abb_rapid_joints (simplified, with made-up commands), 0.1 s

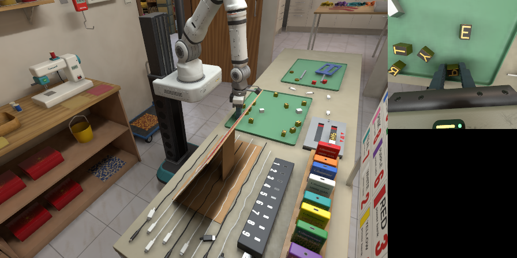R joints 14 34 138 -1 7 -28, 392 -85 26, 0 0 -100, 25 -97 0, 28. Torso joints 573. Base. Camera 737 -964 642, -47 65 -59, 84 53 -9
MoveAbsJ [14.3,34.4,138.2,-0.9,7.2,-27.7], v10, fine, tool0;
g_MoveTo 27.6;
Set_torso [572.5];
Set_base [0.0,0.0,0.0];

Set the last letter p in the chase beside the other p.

MoveAbsJ [14.3,34.5,138.2,-0.9,7.2,-27.7], v10, fine, tool0;
g_MoveTo 16.4;
Set_base [0.1,0.0,0.0];
